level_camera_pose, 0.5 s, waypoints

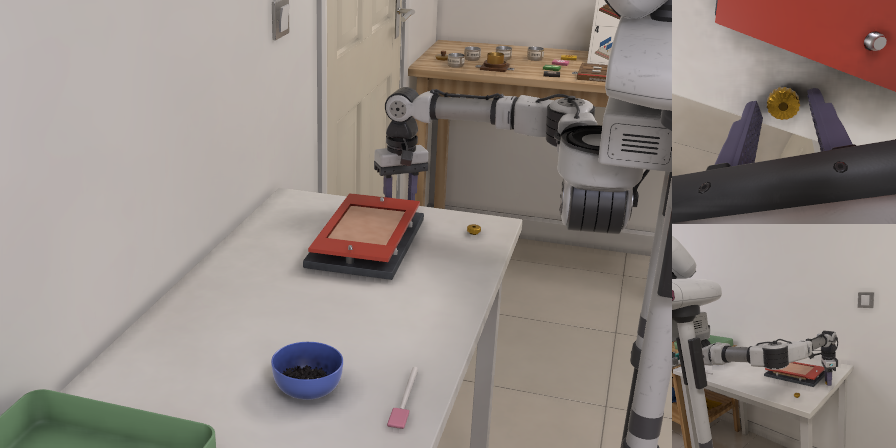R 145 804 1942, 0 100 0, -96 0 -29, 44. Base. Camera 825, 0 41 91, 100 0 0
R536701736500600500404500471044 B500500500

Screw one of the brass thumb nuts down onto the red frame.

R536702736500600500404500471004
